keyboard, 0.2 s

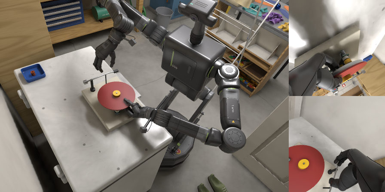R -117 678 758, 0 100 1, -80 0 -60, 44, tips 15 18 125, 24 77 125, 6 77 126, -10 40 66, -22 39 59. L -13 803 647, -75 -24 62, 18 -97 -15, 13, tips 14 -32 124, 24 -60 125, 5 -60 125, -10 -43 56, -22 -41 51. Base. Camera 1756, 8 75 65, 99 -10 0

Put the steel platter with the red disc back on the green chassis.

R> z7 L> z2 thumb 0 2 0 index 0 -2 0 middle 0 -3 0
